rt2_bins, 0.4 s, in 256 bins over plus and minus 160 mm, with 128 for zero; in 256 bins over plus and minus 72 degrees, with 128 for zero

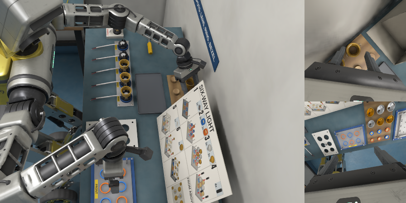R 301 -389 311, 0 0 -100, 0 -100 0, 110. L 652 43 69, 29 -41 -86, -81 -59 0, 60. Base. Camera 318 -680 1081, 12 55 -83, 99 -11 7

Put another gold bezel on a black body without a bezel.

0 128 128 128 128 128 128 0 130 128 127 128 128 128 116 128 128 128
